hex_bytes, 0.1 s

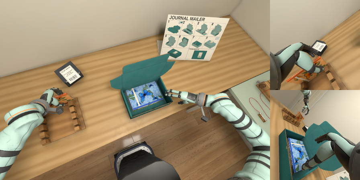R 251 583 191, -39 90 18, -83 -43 36, 81, tips 12 -10 103, 18 88 105, 4 89 105. L -296 565 170, 18 97 13, 40 5 -92, 44, tips 13 -11 104, 18 -68 105, 3 -68 105. Base. Camera 774, 8 93 37, 100 -9 0

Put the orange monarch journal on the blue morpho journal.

80080080080080080000080080080080080080080080080070477E7BF7CD8097F4739800800800800800800800800800800800800
